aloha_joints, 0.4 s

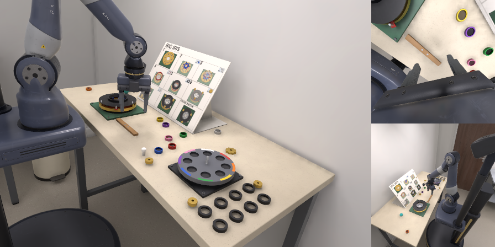R joints 21 18 119 1 43 -82, 331 -101 86, 0 1 -100, 87 -50 -1, 71. Torso joints 488. Base. Camera -102 -898 468, 59 68 -43, 78 -61 9
[0.366, 0.319, 2.082, 0.014, 0.746, -1.427, 0.64, 0.488, 0.000, 0.000, 0.000]

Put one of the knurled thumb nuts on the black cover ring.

[0.700, 0.408, 1.949, -0.004, 0.792, -1.754, 0.55, 0.488, 0.000, 0.000, 0.000]
